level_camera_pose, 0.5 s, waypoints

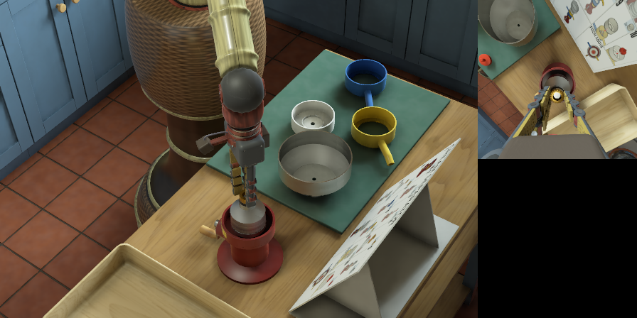R -34 1220 1104, 0 100 1, 36 1 -93, 29. Camera 1444, -3 71 70, 100 4 0
R492805526500600501536501407029

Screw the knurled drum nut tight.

R492805526499600501461500408000
